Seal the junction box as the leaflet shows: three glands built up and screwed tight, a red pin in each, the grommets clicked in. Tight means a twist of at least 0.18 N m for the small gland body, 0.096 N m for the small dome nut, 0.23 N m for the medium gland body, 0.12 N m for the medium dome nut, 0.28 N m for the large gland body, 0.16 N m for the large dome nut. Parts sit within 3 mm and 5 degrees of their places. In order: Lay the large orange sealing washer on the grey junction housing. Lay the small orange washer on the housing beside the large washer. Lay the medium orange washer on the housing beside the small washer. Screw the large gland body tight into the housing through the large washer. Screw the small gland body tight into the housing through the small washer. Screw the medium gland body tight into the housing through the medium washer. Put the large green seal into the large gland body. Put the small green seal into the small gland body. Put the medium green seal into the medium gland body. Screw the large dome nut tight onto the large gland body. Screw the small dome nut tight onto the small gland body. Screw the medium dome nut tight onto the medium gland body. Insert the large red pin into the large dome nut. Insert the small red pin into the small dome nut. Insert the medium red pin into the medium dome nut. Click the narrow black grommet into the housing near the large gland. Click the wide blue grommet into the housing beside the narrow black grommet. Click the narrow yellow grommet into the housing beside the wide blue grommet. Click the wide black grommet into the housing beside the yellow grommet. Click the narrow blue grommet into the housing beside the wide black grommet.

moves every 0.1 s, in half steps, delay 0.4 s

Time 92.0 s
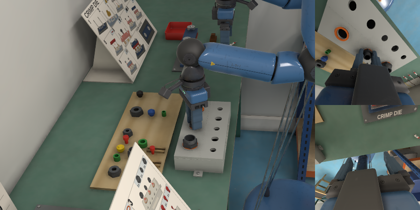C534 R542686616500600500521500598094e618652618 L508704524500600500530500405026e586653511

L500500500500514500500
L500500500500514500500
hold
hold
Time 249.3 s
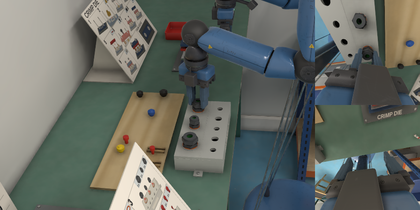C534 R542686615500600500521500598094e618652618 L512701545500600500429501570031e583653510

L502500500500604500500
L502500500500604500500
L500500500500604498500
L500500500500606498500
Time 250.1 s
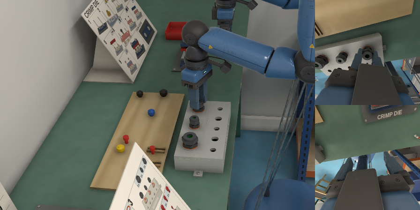C534 R542686615500600500521500598094e618652618 L512701545500600500573500568031e583653510

L500500500500604500500
L500500500500604500500
L500500500500604500500
L500500500500604500500
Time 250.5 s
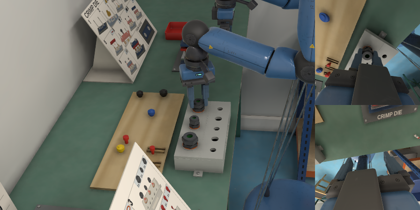C534 R541686615500600500521500598094e618652618 L512701545500600500600500494031e583653510

L500500500500604500500
L500500500500604500500
L500500500500602500500
L500500500500582500500
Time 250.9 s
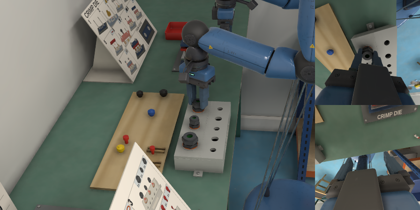C534 R542686615500600500521500598094e618652618 L512701545500600500565500424031e583653510

L500500500500558500500
L500500500500530500500
hold
L500500500500502500500
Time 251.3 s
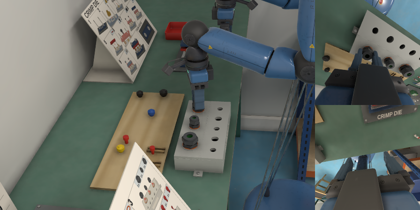C534 R542686615500600500521500598094e618652618 L512701545500600500493500400031e583653510

hold
hold
L500500500500498500515
L500500500500498500511
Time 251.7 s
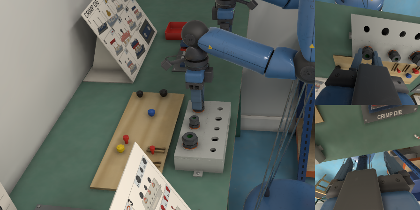C534 R542686615500600500521500598094e618652618 L512701545500600500473500404031e583653510

hold
L500500500500496500500
L500500500500478500500
L500498500500456500500
L500498500500430500500
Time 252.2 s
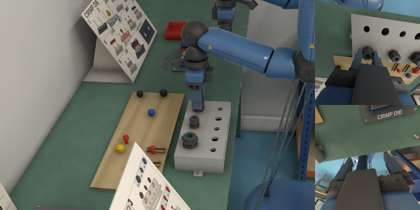C534 R542686615500600500521500598094e618652618 L512701545500600500474500403045e583653510

L500500500500410500500
L500500500500400500500
L502500500500398500500
L502500500498400500500
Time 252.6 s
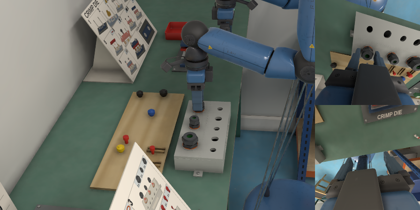C534 R542686615500600500521500598094e618652618 L512701545500600500498500400042e583653510

L500500500498400500500
L500500500500398500500
L500500500500398500500
L500498500500398500500
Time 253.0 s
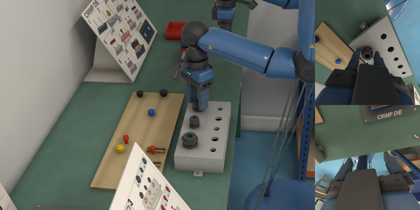C534 R542686615500600500521500598094e618652618 L512701545500600500568500427042e583653510

L500498500500400500500
L500500500500400500500
L500500500500398500500
L500500500500398500500
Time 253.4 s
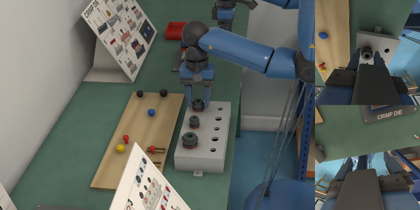C534 R542686615500600500521500598094e618652618 L512701545500600500600500496042e583653510

L500500500500404500500
L500500500500420500500
L500498500500442500500
L500498500500470500500
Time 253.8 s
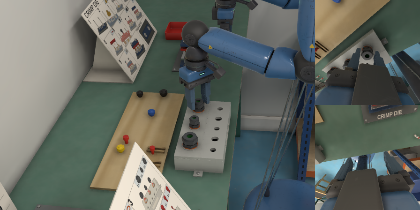C534 R542686615500600500521500598094e618652618 L512701545500600500573500568042e583653510

hold
hold
L500500500500500500460
L500500500500500500460
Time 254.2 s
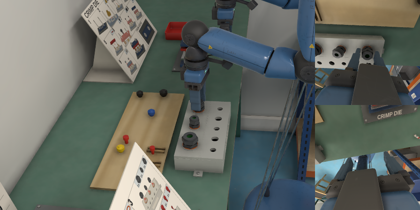C534 R542686615500600500521500598094e618652618 L512701545500600500528500596042e583653510

L500500500500502500460
L500500500500506500464
L500500500500522500500
L500500500500544500500
L500500500500574500500
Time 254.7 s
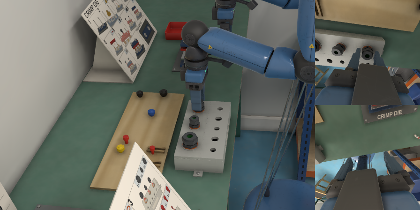C534 R542686615500600500521500598094e618652618 L512701545500600500527500596032e583653510

L500500500500598500500
L500500500500608500500
L500500500500610500500
L500500500500610500500
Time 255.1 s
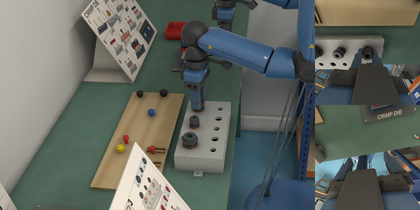C534 R542686615500600500521500598094e618652618 L512701545500600500550500586031e583653510

L500500500500610500500
L500500500500608500500
L500500500500606500500
L500500500500596500500
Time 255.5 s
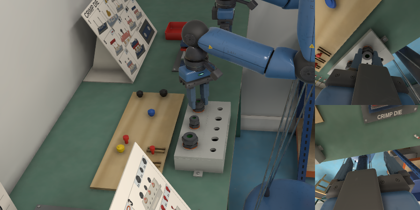C534 R542686615500600500521500598094e618652618 L512701545500600500598500521031e583653510

L500500500500582500500
L500500500500566500500
L500500500500554500500
L500500500500542500500
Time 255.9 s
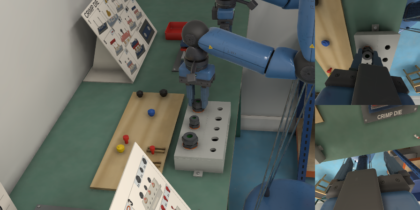C534 R542686615500600500521500598094e618652618 L512701545500600500582500443031e583653510

L502500500500532500500
L502500500500524500500
L502500500500520500500
L500500500500518500500
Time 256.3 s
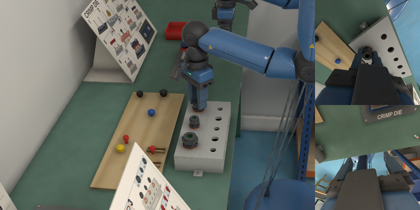C534 R542686615500600500521500598094e618652618 L512701545500600500546500411031e583653510

L500500500500514500500
L500500500500510500500
L502500500500512500500
hold
